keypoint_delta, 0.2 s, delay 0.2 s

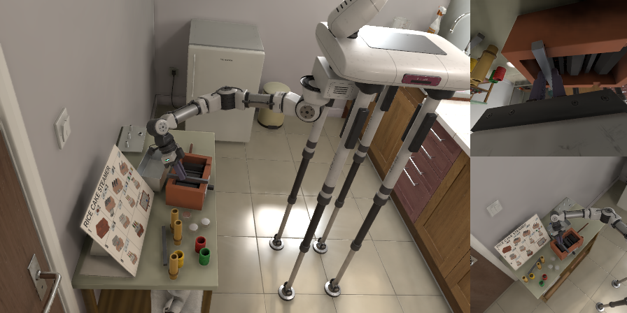R -93 994 1084, 47 86 -21, 11 18 98, 13. Base. Camera 1113, 8 62 78, 99 -12 0

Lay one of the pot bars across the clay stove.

R498502479504509539503498530 B500500500
